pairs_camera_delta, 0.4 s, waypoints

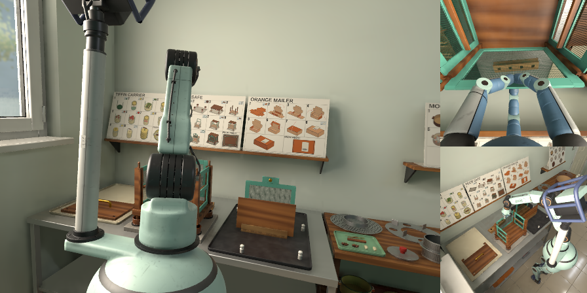R -177 66 1262, -1 95 30, -70 -22 68, 0, tips 0 -6 145, 5 3 145, -11 7 146. Base. Camera 533, 5 -99 -14

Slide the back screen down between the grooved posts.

position x=-1 y=+22 z=+2 rotation rx=+0.2 ry=+0.0 rz=+0.0 grip=+18 thumb thumb_x=+0 thumb_y=+18 thumb_z=-12 index index_x=-24 index_y=-13 index_z=-19 middle middle_x=+26 middle_y=-15 middle_z=-20 | base forward=+0 left=+0 turn_left=+0.0
